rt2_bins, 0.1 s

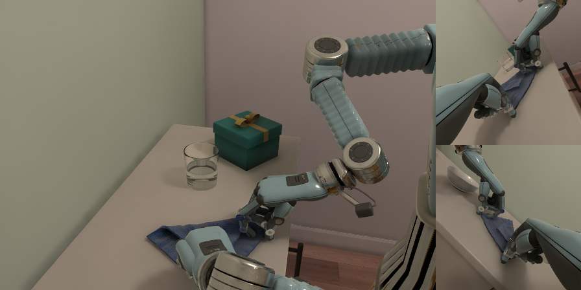R 388 274 17, 11 4 -99, 92 38 12, 0, tips 17 71 127, 16 105 127, 6 69 82, -9 63 71, -21 61 63. L 424 414 17, 8 -9 -99, -67 73 -12, 0, tips 17 -72 127, 16 -105 127, 7 -69 82, -9 -63 71, -20 -60 63. Camera 204 830 513, 40 -79 -46, -89 -45 0

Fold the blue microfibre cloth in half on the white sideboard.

0 129 129 128 128 128 128 254 128 128 128 128 128 128 128 128 128 128 128 128 128 128 128 128 128 128 128 128 128 255 128 128 128 129 129 128 128 128 128 128 128 128 128 128 128
